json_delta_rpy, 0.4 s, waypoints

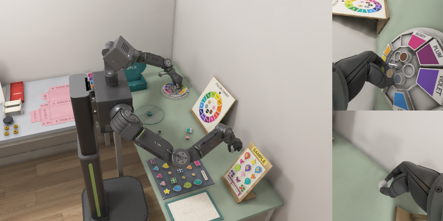R 669 -246 64, -1 0 -100, 100 0 -1, 9, tips 13 23 104, 13 52 105, 5 38 53, -8 36 47, -19 35 43. L 573 475 17, 27 16 -95, -51 86 0, 16, tips 12 -20 104, 12 -58 105, 6 -38 53, -8 -35 47, -19 -35 43. Base. Camera -49 -1219 1265, 24 74 -64, 96 -27 5

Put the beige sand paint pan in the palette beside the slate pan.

{"right": {"position": {"x": -0.2, "y": 0.2, "z": 0.2}, "grip": 0.00, "thumb": {"thumb_x": 0.6, "thumb_y": 11.0, "thumb_z": -3.0}, "index": {"index_x": 1.7, "index_y": -11.3, "index_z": -3.4}, "middle": {"middle_x": 0.0, "middle_y": 0.1, "middle_z": 0.0}, "ring": {"ring_x": -0.1, "ring_y": 0.1, "ring_z": -0.2}, "little": {"little_x": 0.4, "little_y": -0.7, "little_z": 0.5}}, "left": {"position": {"x": 0.6, "y": -1.1, "z": 20.3}, "rotation": {"roll": -0.5, "pitch": 0.1, "yaw": 0.5}, "grip": 0.20, "thumb": {"thumb_x": 0.7, "thumb_y": 0.0, "thumb_z": 0.1}, "index": {"index_x": 0.0, "index_y": -0.1, "index_z": 0.0}, "middle": {"middle_x": 0.0, "middle_y": 1.0, "middle_z": 3.0}, "ring": {"ring_x": 0.0, "ring_y": 1.0, "ring_z": 2.0}, "little": {"little_x": 0.4, "little_y": 0.5, "little_z": 0.4}}, "base": {"forward": -0.1, "left": 0.1, "turn_left": 0.0}}
